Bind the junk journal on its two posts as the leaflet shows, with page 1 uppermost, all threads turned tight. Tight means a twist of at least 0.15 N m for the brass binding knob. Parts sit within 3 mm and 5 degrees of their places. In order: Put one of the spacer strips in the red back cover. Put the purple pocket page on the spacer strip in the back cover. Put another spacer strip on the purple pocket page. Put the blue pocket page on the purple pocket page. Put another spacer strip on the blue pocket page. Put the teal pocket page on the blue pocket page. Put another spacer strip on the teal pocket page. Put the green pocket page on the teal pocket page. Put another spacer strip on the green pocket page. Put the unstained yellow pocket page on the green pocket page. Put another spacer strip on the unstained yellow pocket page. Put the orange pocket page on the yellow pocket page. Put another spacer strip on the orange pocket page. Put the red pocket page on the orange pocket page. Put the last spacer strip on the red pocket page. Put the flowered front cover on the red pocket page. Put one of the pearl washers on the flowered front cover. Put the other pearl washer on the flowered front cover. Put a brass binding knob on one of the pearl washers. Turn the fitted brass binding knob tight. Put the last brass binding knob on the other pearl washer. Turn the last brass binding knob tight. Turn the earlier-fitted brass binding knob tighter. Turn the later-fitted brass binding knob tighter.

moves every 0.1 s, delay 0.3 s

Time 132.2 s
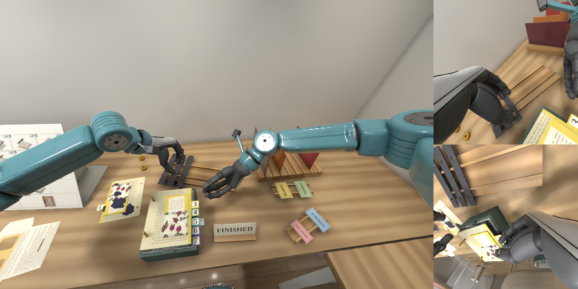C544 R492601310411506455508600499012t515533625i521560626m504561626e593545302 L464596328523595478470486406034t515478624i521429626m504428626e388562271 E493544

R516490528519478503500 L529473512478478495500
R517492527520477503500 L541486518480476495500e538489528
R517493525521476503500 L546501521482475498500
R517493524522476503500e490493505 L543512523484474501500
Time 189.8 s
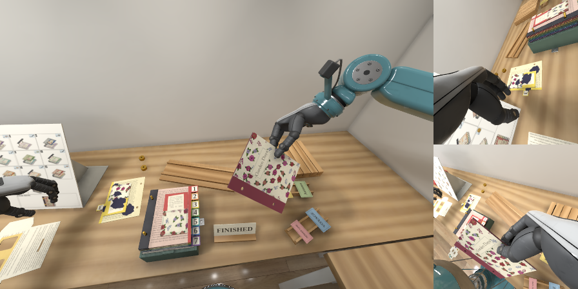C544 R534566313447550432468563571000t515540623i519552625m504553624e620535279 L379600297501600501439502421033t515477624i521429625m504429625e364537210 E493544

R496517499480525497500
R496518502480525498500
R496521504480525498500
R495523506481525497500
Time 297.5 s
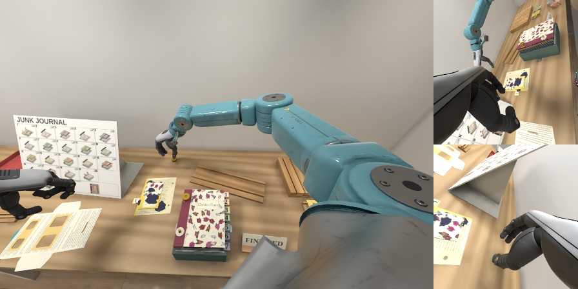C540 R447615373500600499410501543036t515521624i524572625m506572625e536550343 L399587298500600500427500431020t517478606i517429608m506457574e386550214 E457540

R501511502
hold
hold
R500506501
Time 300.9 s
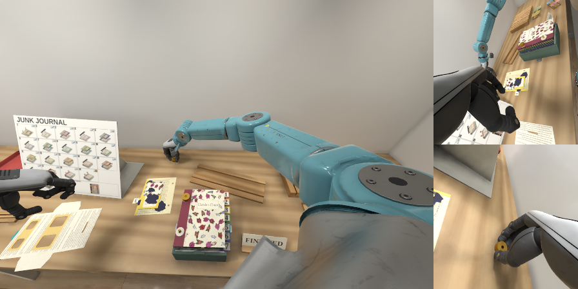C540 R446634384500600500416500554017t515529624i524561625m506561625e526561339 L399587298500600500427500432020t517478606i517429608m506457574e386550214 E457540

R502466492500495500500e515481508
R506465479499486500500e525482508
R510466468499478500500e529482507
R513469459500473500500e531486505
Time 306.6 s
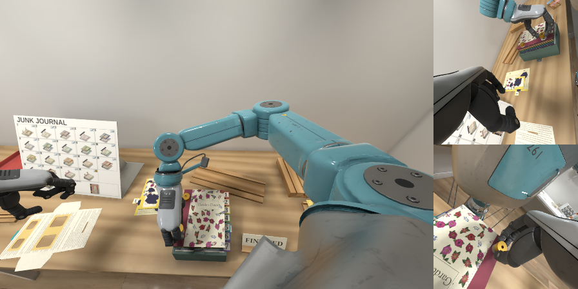C540 R474606291500600500497500400017t515529624i524560625m507562625e536554342 L399587298500600500427500432020t517478606i517429608m506457574e386550214 E457540

R500501500500508500500
R500501500500518500500
R500502500501533500500
R500501500501545500500
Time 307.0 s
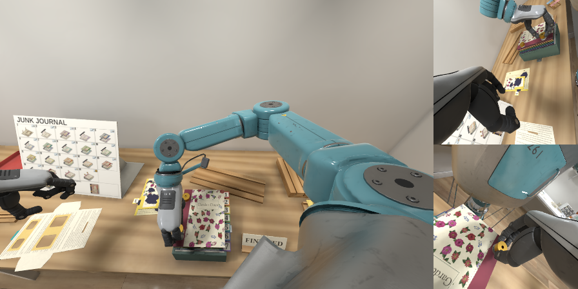C540 R474606291500600500496500400017t514529624i524560626m506562626e537554342 L399587298500600500427500432020t517478606i517429608m506457574e386550214 E457540

R501501500500550500500
R501501500499549500500
R500500500499532501500
R500500500499513501500t504516495
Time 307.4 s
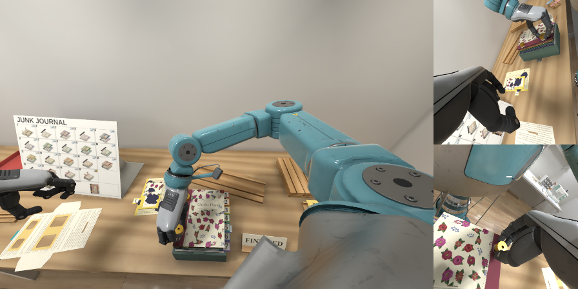C540 R474607291500600501453501412017t514529624i524560626m506562626e547553343 L399587298500600500427500432020t517478606i517429608m506457574e386550214 E457540

hold
hold
R501501500501493499500t502513496i499493497m500493497
R501501500501484499500t501505499i500497499m500497499
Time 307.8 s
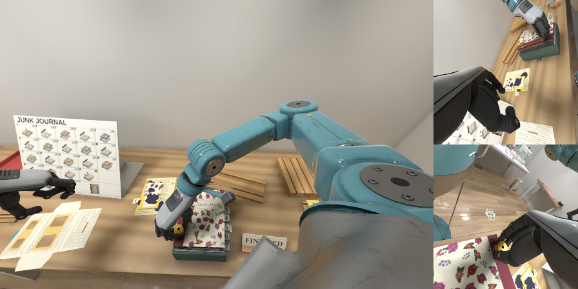C540 R473607291499600500418499443017t514529624i524560626m506562626e555554342 L399587298500600500427500431020t517478606i517429608m506457574e386550214 E457540

R501501500501470499500t499499500i499500500m500501500
R500501500500458499500t499499500i500501500
R500501500500450499500t499498500i500502500m500502500
R500501500500446500500t500498500i500502500m500502500
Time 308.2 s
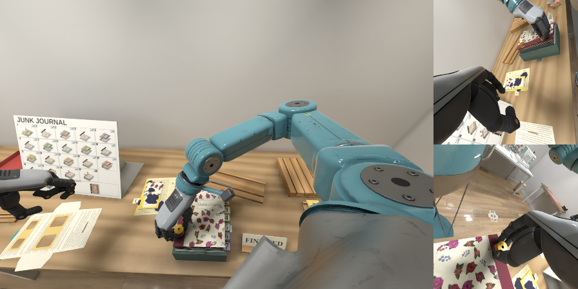C540 R474607291500600500424500434017t515529624i524561625m506562626e554553342 L399587298500600500427500431020t517478606i517429608m506457574e386550214 E457540

R500500500500445500500t500496500i500504500m500504500
R499499500500445500500t500497500m500504500e449500492
R499499500500444500500t501500500i500504500
R500500500500444499500t500502500i500502500
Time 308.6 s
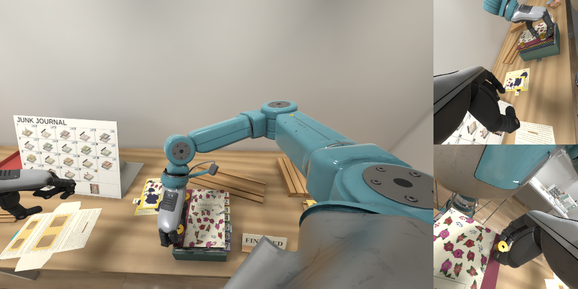C540 R474607291500600501484501401022t515526624i524563626m506564626e539554342 L399587298500600500427500432020t517478606i517429608m506457574e386550214 E457540

R500501500500445499500t500502500e455495485
R499501500501445500500t500501500e457478485
R499500500501445501500m500499500e459461484
R500499500500445500500e463456481
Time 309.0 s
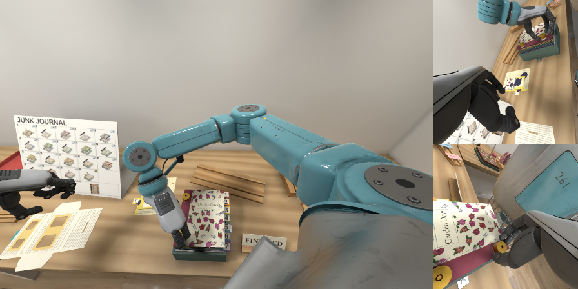C540 R474607291500600500562500421028t515525624i524568626m506568626e518555338 L399587298500600500427500432020t517478606i517429608m506457574e386550214 E457540

R501500500500445500500e470468481
R500500500500445500500
R500500500500449499500e486491489
R500500500500456499500
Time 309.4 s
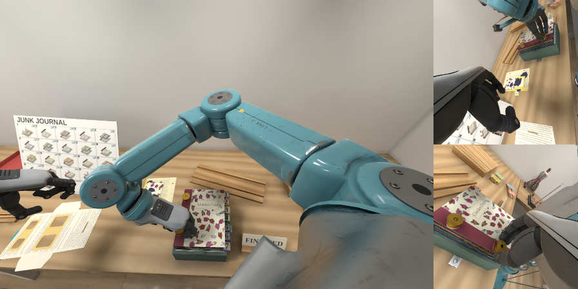C540 R474607291500600500600500491027t515526624i524568626m506568626e501542331 L399587298500600500427500432020t517478606i517429608m506457574e386550214 E457540

R500500500500472500500
R500500500500489500500
R500500500500498500500
hold
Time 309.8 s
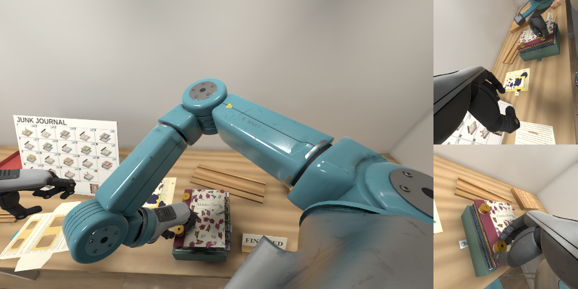C540 R474607291501600501579499562027t515526624i524568626m506567626e494536325 L399587298500600500427500432020t517478606i517429608m506457574e386550214 E457540

Rt500502500i500497500m500497500
R500500500500502500500i500498500m500498500
R500500500500506500500t501506499i500496499m500497499
R500500500500522500500t500503500i500497500m500497500
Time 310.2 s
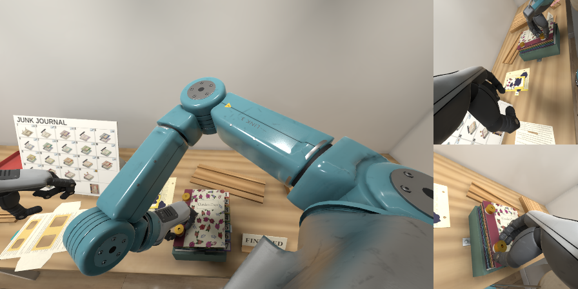C540 R474607291501600501572499569026t515526624i524568626m506567626e494536325 L399587298500600500427500432020t517478606i517429608m506457574e386550214 E457540

R500500501500541501500t500503499i500497499m500498499e508505507
R500500501500552501500t501507498i499496499m500497499
R500500501500555500500t502512497i499495498m500495498
R500500500500555500500t502512497i499495499e523507516
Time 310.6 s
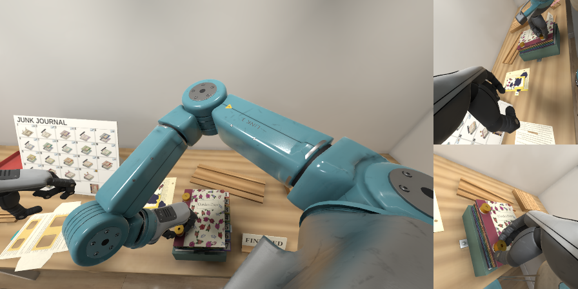C540 R474607291501600501586499551020t515529624i524564626m506563625e494537326 L399587298500600500427500432020t517478606i517429608m506457574e386550214 E457540

R501500500500555500500t502512497i499494499m500495498
R501500500500555500500e533503519
R501500500500555500500t502513497i499494498m500495498
R501500500500555501500e544500519
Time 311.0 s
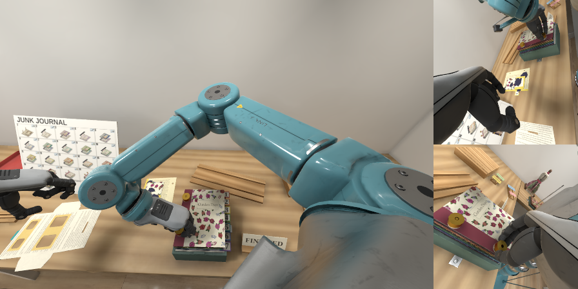C540 R474607291500600501596500473018t514530624i524563625m506562625e502540331 L399587298500600500427500432020t517478606i517429608m506457574e386550214 E457540

R501500500500555501500
R501500500500555500500t503511497i499495499e547496513
R501501500500555500500i499496499m499496499
R501501500501554501500t503510497
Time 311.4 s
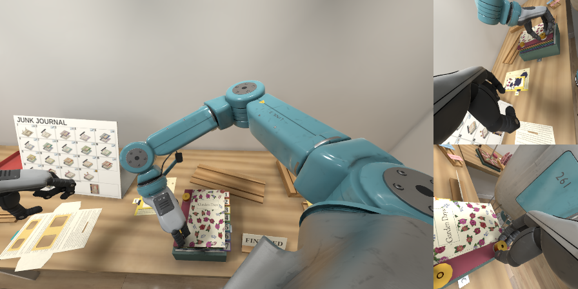C540 R474607291500600501545500411017t514530624i524562625m507562625e518541339 L399587298500600500427500431020t517478606i517429608m506457574e386550214 E457540

R501501500501552501500t503509498e540486503
R501501500500547501500
R501500499500540501500t502510497i499494498
R501500499500530501500e515497499
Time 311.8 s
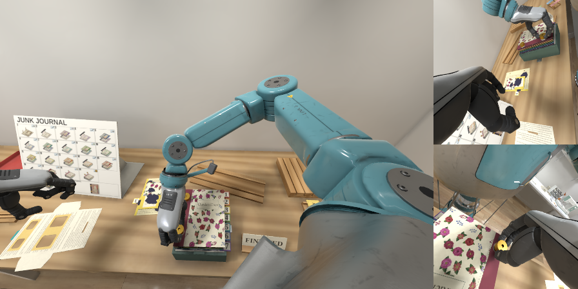C540 R473607292501600501466501406017t515530624i523563625m506562625e538539344 L399587298500600500427500432020t517478606i517429608m506457574e386550214 E457540

R501500499500515501500
Rt502511497m500495498
R500500499t502512497
hold
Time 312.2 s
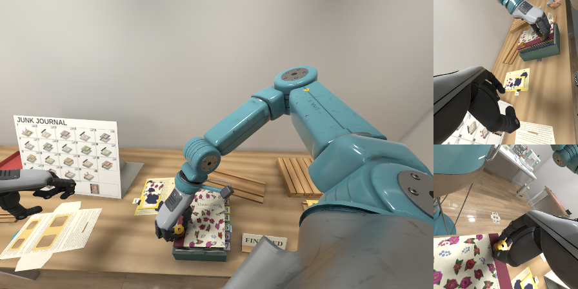C540 R474607292500600501424501436017t515530624i523563625m506562625e548534344 L399587298500600500427500432020t517478606i517429608m506457574e386550214 E457540

R500500499500497500500t501507498i500497499m500497499
R500500499499492500500t500501500i500499500m500499500
R500500500500483499500t500499500i500501500m500501500
R500500500500472499500t500499500i500502500m500502500e488513501
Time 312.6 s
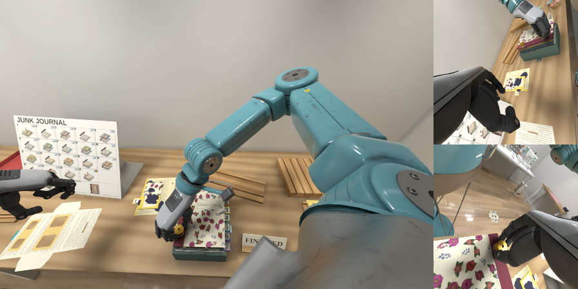C540 R474607292500600501423501436017t515530624i523563625m506562625e548535343 L399587298500600500427500431020t517478606i517429608m506457574e386550214 E457540

R501501500500463499500t500498500i500503500m500503500
R500501500500454500500
R499500500500447500500m500502500
R500499499499445500500m500502500e455507494
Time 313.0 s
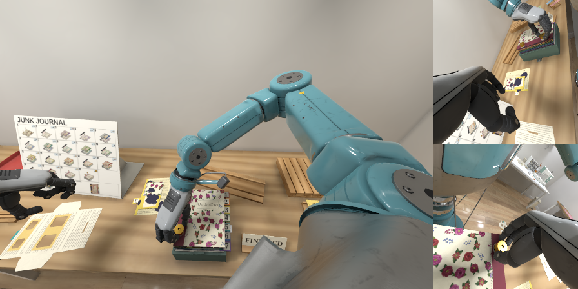C540 R474607292501600500447501416021t515528624i524564625m506564625e545536344 L399587298500600500427500432020t517478606i517429608m506457574e386550214 E457540

R500500499499445500500i500501500
R500500500500445500500e450501486
R500500500501444500500
R500500500501444500500e455492481
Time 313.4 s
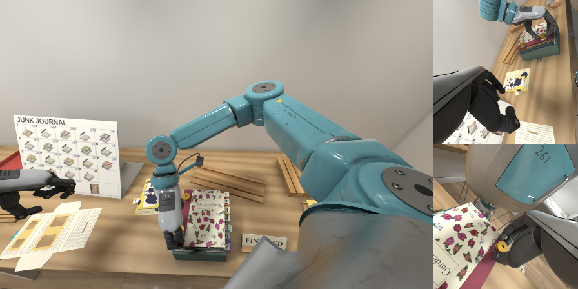C540 R474607291500600500520500402025t515527624i524567625m506567625e530542343 L399587298500600500427500432020t517478606i517429608m506457574e386550214 E457540

R500501500501445500500e459489480
R500500501501445500500
R500500501500445500500e472493482
R499500501500445500500
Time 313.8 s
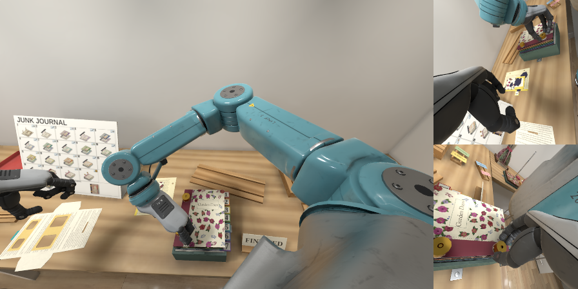C540 R474607291500600500586500448026t515526624i524567625m506567625e510542336 L399587298500600500427500432020t517478606i517429608m506457574e386550214 E457540

R500500500501445500500e482491486
R500500500500446500500
R500500500500451500500m501500500e490485490
R500500500500470500500
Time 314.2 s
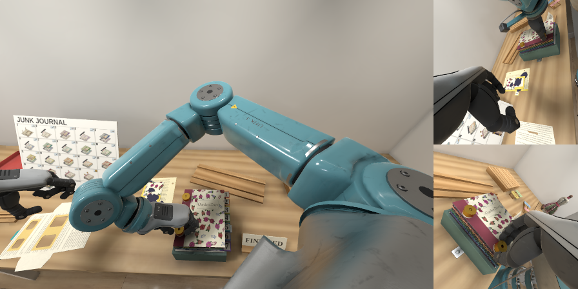C540 R474607292500600500596500527026t515526624i524567625m506567625e498538329 L399587298500600500427500432020t517478606i517429608m506457574e386550214 E457540

hold
R500500500500499500500
hold
R500500500500501500500t500503500i500497500m500497500
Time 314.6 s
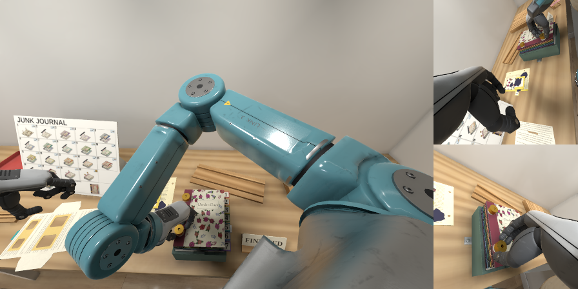C540 R474607292500600500566499575026t515526624i524567625m507567625e493534325 L399587298500600500427500432020t517478606i517429608m506457574e386550215 E457540

R500500500500503500500t500502500i500499500m500499500
R500501501500508500500t500506499i500497499m500497499
R500501501500526500500t500501500i500499500m500499500e503503503
R500500500500544500500t501504499i500498500m500498500
R500500500500554500500t502509498i499496500m499496499
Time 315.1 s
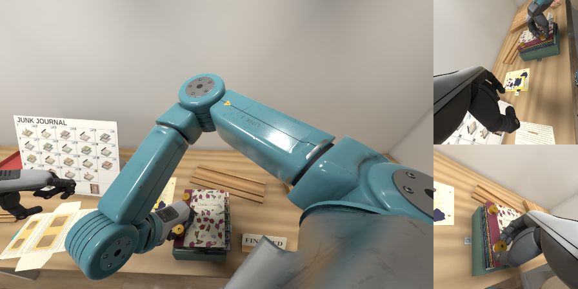C540 R474607291500600501567499574022t515528624i524566625m507566625e493534325 L399587298500600500427500432020t517478606i517429608m506457574e386550214 E457540

R501500501500555500500t502513497i499494499m499494498e517508514
R501500501500555500500i499495498
R501500500500555500500t502513496i499494498m500495498e527504518
R501500500500556500500
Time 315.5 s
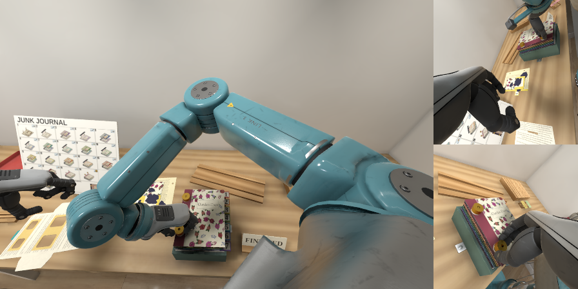C540 R474608292501600500596499527019t514530624i524564625m506564625e496537327 L399587298500600500427500431020t517478606i517429608m506457574e386550214 E457540

R501500500500556500500e538502520
R501500500500555501500
R501500500500555501500e545499517
R501500500500555500500
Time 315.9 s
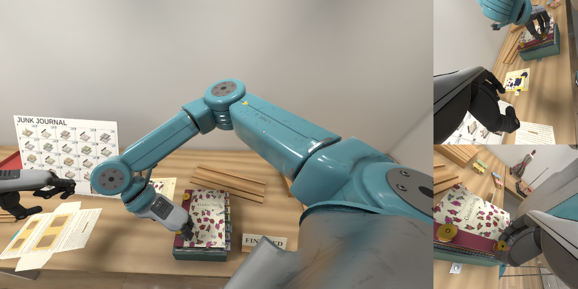C540 R474608292501600501586500448017t514530624i523563625m506562625e507539335 L399587298500600500427500432020t517478606i517429608m506457574e386550214 E457540

R501500500500555500500e548494511
R501500500500555501500
R501500500501554501500
R501500500500547501500e530484500
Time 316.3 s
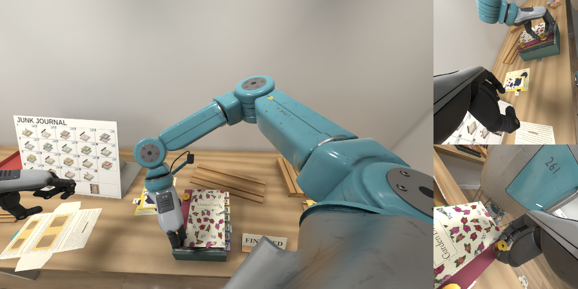C540 R474608292501600501521501402017t514530624i523563625m506562625e526539342 L399587298500600500427500432020t517478606i517429608m506457574e386550214 E457540

R501500500500539501500
R501500499500528501500
R500500499500514501500
R500500499
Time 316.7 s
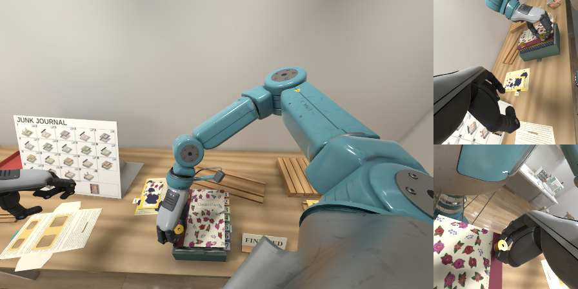C540 R474608292501600501447501415017t514531624i523563625m506563625e543533344 L399587298500600500427500432020t517478606i517429608m506457574e386550214 E457540

hold
hold
R500500499500494500500t501507498i500497499m500497499
R500500500500486500500t500501500i500499500m500499500
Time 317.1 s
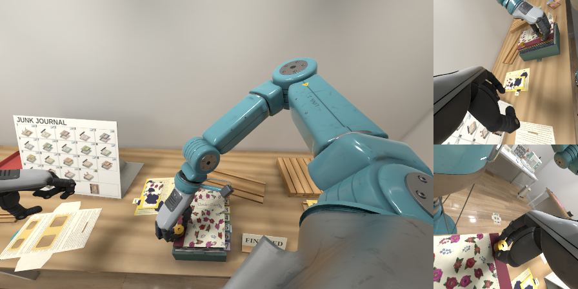C540 R474607292500600501427501432017t514531624i523563625m506563625e546530343 L399587298500600500427500432020t517478606i517429608m506457574e386550214 E457540

R500500500500473499500t500499500i500501500m500501500e492517502
R500500500500462499500t500499500i500502500m500502500
R501500500499454500500t500498500i500502500m500503500
R500500499499448500500e461511497
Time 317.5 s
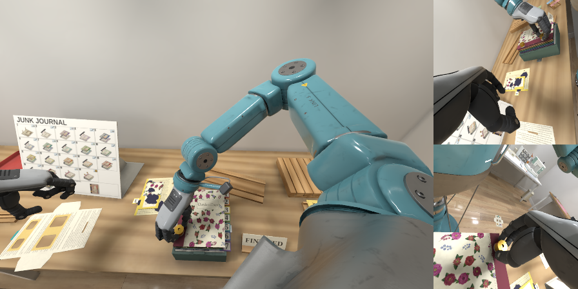C540 R474607292500600501434501425018t514530624i524563625m506563625e545531343 L399587298500600500427500432020t517478606i517429608m506457574e386550214 E457540

R500500499500445500500
R499500500500444500500i500501500m500501500e450504489
R500500500500444500500
R500500500500445500500e454499483
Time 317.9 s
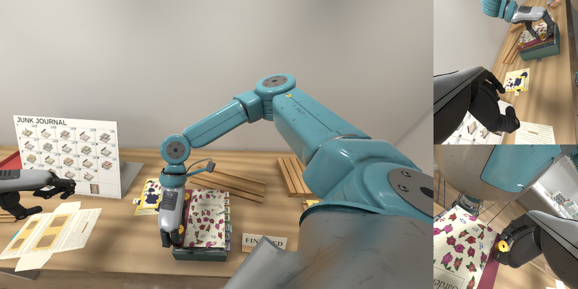C540 R474607292501600500492500400023t514528624i524566625m506566625e534539343 L399587298500600500427500431020t517478606i517429608m506457574e386550214 E457540

R500501500501445500500e457494481
R500501500501445500500e460489479
R500500501501445500500
R500500501501445500500e472492481
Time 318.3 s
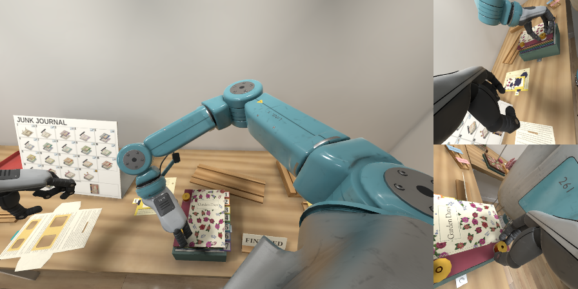C540 R474607291500600499568499427025t514526624i524567625m506567625e514540338 L399587298500600500427500432020t517478606i517429608m506457574e386550214 E457540

R500500500500445500500t501500500
R500500500500445500500e482491485
R500500500500447500500
R500500500500450500500m500501500
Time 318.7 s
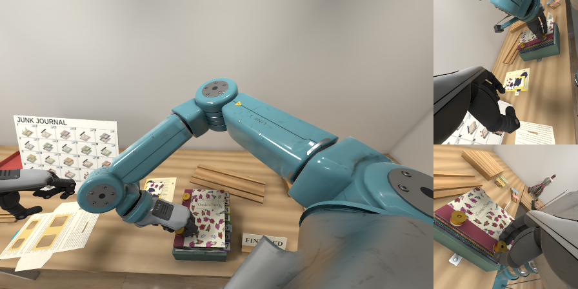C540 R474607292500600500600500500025t514527624i524567625m506567625e499537329 L399587298500600500427500432020t517478606i517429608m506457574e386550214 E457540

R500500500500466500500i500501500
R500500500500486500500
Rt500499500
hold
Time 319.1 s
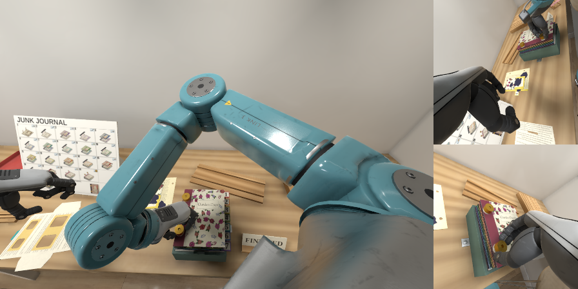C540 R474607292500600500571500571025t515527624i524567625m506567625e494533325 L399587298500600500427500432020t517478606i517429608m506457574e386550214 E457540

Rt500500501i500499500
R500500500500502500500t500504500i500495500m500496500
R500500500500504500500t500505500
R500500500500520500500m500496500e501501501
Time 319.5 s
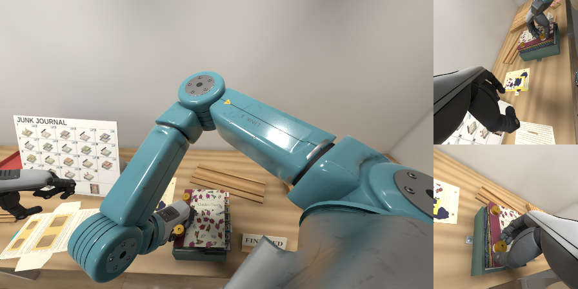C540 R474607292500600500561500579027t515526624i524568625m506568625e493533324 L399587298500600500427500432020t517478606i517429608m506457574e386550214 E457540

R500500500500540500500t501504499i500500499m500501500
R500500500500552500500t502509498i499498499m500499499
R501500501500555500500t502513496i499495498m500496498e514509512
R501500501500555500500
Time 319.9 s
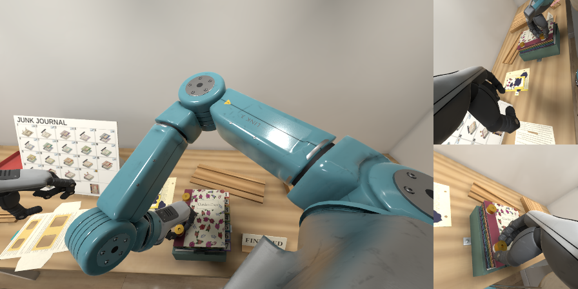C540 R474607292500600500576500565020t514529625i524564625m506564625e493533325 L399587298500600500427500432020t517478606i517429608m506457574e386550214 E457540

R501500500500555500500t503512497i499494499e525506518
R501500501500555500500
R501500500500555500500e535503520
R502500500500555500500
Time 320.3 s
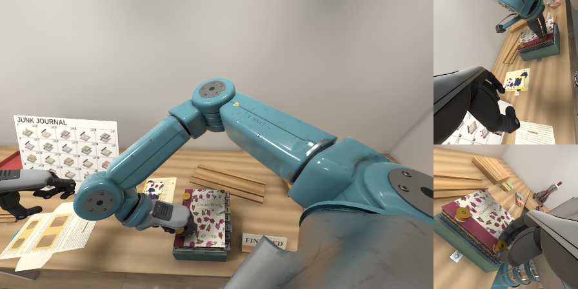C540 R474608292500600500599500489018t514531624i524564625m506563624e499537329 L399587298500600500427500431020t517478606i517429608m506457574e386550214 E457540

R502500500500555500500e544499519
R502500500500555500500
R502500500500555500500e548496513
R502500500500555501500
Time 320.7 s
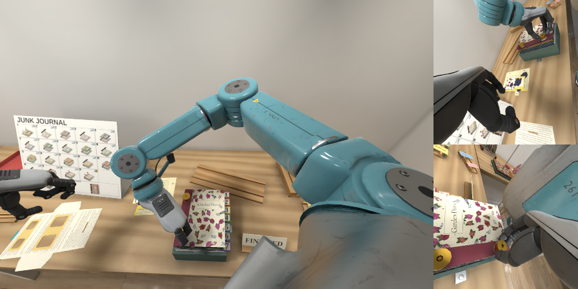C540 R474608292500600501560500420018t513530624i524563625m506563624e513539337 L399587298500600500427500432020t517478606i517429608m506457574e386550214 E457540

R502500499501555501500e547490506
R501501499500550501500e536485502
R501500499500542501500t505512497i499494498
R501500499500533501500
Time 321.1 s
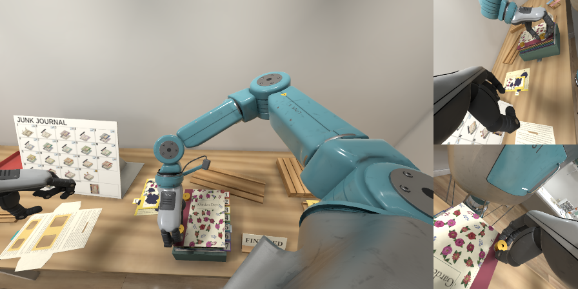C540 R474608292501600501482501402018t513531624i524564625m506563624e533537343 L399587298500600500427500432020t517478606i517429608m506457574e386550214 E457540

R501500498499519501500
hold
R501500498500501500500
hold
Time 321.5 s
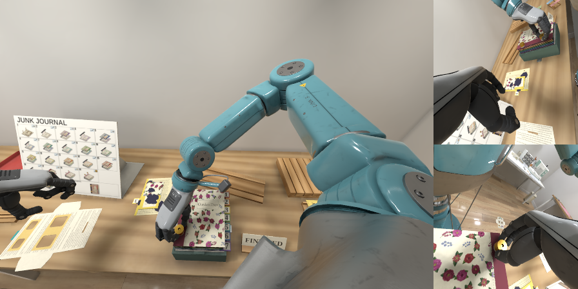C540 R473608292500600501432501427018t514531624i524564625m506563624e544531343 L399587298500600500427500432020t517478606i517429608m506457574e386550214 E457540

hold
R501500499500492500500t503509498i499495499
R501500499500484500500t501502500i500499500m500499500
R501501499501471499500t500499500i500501500m500501500e489518502
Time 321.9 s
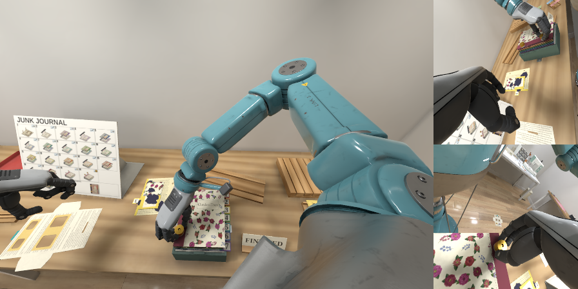C540 R474608292500600500429500429018t514531624i524564625m506563624e545530343 L399587298500600500427500432020t517478606i517429608m506457574e386550214 E457540

R501501499501458499500t499499500m500502500
R501500499499450500500t499498500i500501500m500502500
R500499499499446500500t500498500i500502500m500502500e457510495
R500500499500445500500
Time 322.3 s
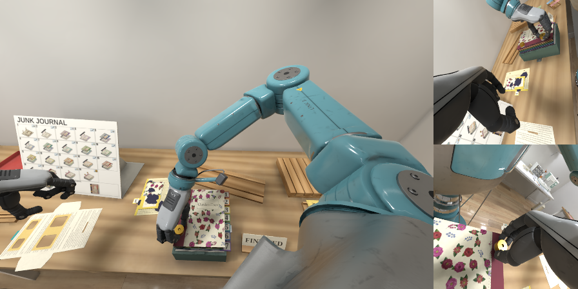C540 R474608292501600501455502411020t515529624i524565625m506564624e543534344 L399587298500600500427500432020t517478606i517429608m506457574e386550214 E457540

R499500500500445500500m500500499e449502487
R499500500500444500500m500499500
R500500500501444500500t499500499m500499500e455498482
R500501500501445500500e458493480
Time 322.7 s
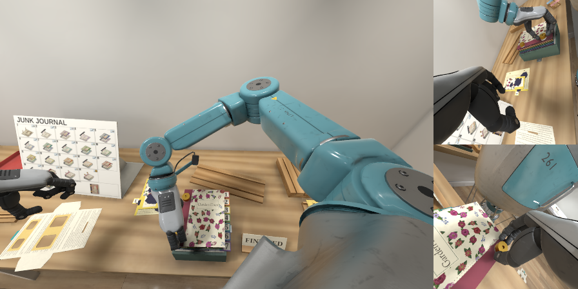C540 R474608291500600500532500405025t515527625i524567625m506566624e527540342 L399587298500600500427500431020t517478606i517429608m506457574e386550214 E457540

R500501501501445500500e461489478
R500500501501444500500
R500500500500444500500t500501500e475492482
R499500500500445500500
